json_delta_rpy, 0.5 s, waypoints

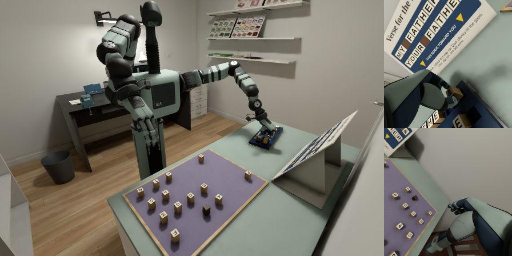R 482 -291 303, 0 0 -100, 100 0 0, 81, tips 13 -10 103, 18 89 104, 3 90 105, -11 90 102. L 547 385 55, -1 1 -100, -98 -19 1, 7, tips 13 -25 104, 13 -53 105, 6 -38 52, -8 -36 46. Base. Camera 924 -499 561, -67 59 -45, 66 75 -1

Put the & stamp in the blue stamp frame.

{"right": {"position": {"x": 0.3, "y": -0.1, "z": -0.2}}, "left": {"position": {"x": 0.6, "y": -1.9, "z": -0.4}, "grip": 0.00, "thumb": {"thumb_x": 1.0, "thumb_y": -14.0, "thumb_z": -4.1}, "index": {"index_x": 2.2, "index_y": 14.0, "index_z": -5.0}, "middle": {"middle_x": 0.0, "middle_y": 0.7, "middle_z": 0.8}, "ring": {"ring_x": 0.0, "ring_y": 0.0, "ring_z": -0.1}}}
